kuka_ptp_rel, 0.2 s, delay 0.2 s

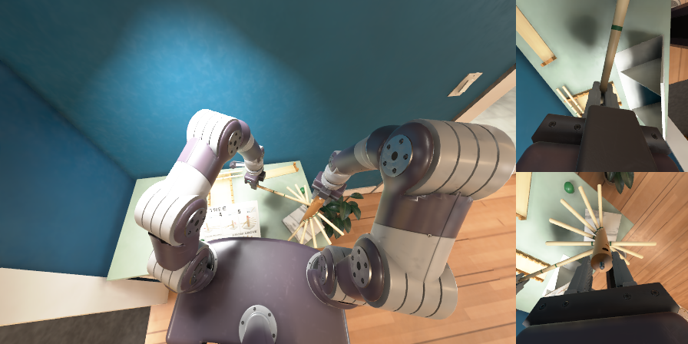R joints 4 -4 33 120 -1 30 -152, 325 -212 330, 0 -1 -100, -52 -85 1, 37. L joints -21 24 35 92 1 29 -88, 414 51 245, -1 0 -100, -95 32 1, 11. Torso joints 808. Base. Camera 13 5 933, 57 4 -82, 8 -100 0

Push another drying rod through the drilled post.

R: PTP_REL {A1 0.10, A2 -0.08, A3 0.01, A4 0.09, A5 0.07, A6 -0.04, A7 -0.17}
R: GRIP(27.1)
L: PTP_REL {A1 -2.87, A2 -0.34, A3 -0.24, A4 0.10, A5 -1.87, A6 0.44, A7 4.50}
L: GRIP(0.0)
